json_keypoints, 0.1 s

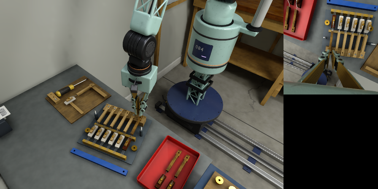R 784 41 99, 0 0 -100, 32 -95 0, 7. Base. Camera 1207 422 785, -53 -46 -72, -66 75 1
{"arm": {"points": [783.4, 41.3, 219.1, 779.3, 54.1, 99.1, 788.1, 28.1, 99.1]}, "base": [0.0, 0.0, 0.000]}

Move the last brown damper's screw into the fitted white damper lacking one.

{"arm": {"points": [793.0, 12.1, 229.0, 789.6, 21.5, 109.0, 796.0, 2.6, 109.0]}, "base": [0.0, -0.1, 0.000]}
